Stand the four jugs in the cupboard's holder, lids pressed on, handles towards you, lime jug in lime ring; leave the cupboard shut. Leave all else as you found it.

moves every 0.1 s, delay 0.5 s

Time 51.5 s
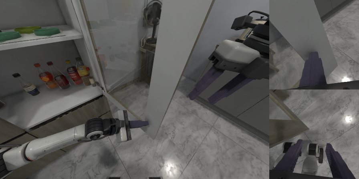C543 R558560301485599508598516486060e626505249 L520618310580552530522522405000e398591263 E500543

L505499506497497501500
hold
hold
hold
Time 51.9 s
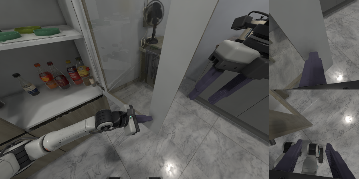C543 R558560301485599508598516486060e626505249 L524617315575558531529514405000e405593268 E500543

hold
hold
L501500500
hold
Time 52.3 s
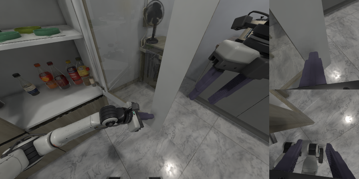C543 R558560301485599508598516486060e626505249 L526616317573560532532511406000e408593269 E500543

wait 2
R500498498500507500470 L487492495499500502530
R499496496500515500500 L472483489497501505500
R499491492500520500500e501500496 L461478485496502508500
R499487488500522500500e501500495 L454477482495504511500
